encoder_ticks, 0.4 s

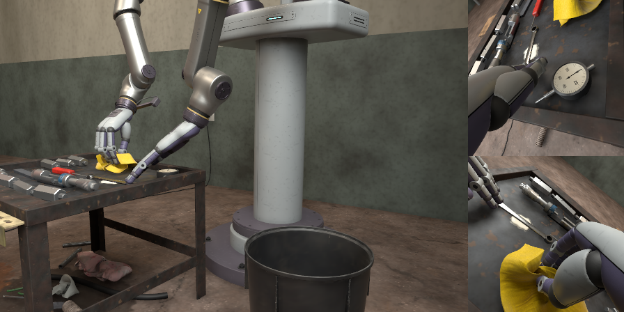R joints 19 94 89 -13 -38 -30, 486 -207 35, -1 6 -100, 95 31 1, 0, tips 18 49 133, 24 66 138, 6 63 137, -13 61 134. L joints -2 105 76 1 -22 -45, 460 46 7, -10 10 -99, -73 67 14, 34, tips 61 -114 82, 33 -159 106, 5 -171 110, -22 -160 106. Camera 1004 777 211, -70 -70 -15, -70 71 0
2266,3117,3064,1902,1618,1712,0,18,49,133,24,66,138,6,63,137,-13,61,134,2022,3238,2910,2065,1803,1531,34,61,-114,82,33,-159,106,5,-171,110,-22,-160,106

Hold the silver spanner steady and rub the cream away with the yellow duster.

2166,3040,3126,1986,1620,1747,1,20,71,122,22,43,128,5,52,132,-13,58,134,2020,3243,2885,2122,1842,1482,19,62,-114,82,33,-158,105,5,-160,122,-23,-160,106
